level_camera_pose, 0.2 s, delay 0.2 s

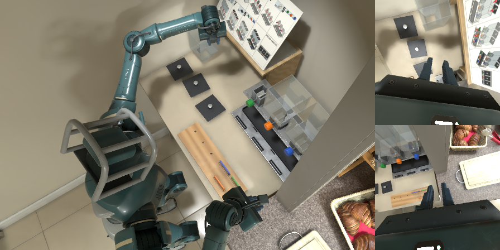R 106 949 176, 50 82 28, 50 -1 -87, 20. L 2 1067 896, 4 97 24, 100 -5 5, 26. Base. Camera 1392, -10 90 42, 99 11 0
R526737294550582528550499413020 L500767474504597524600495505026 B500500500

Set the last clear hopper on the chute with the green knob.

L488774492493597523594499534026
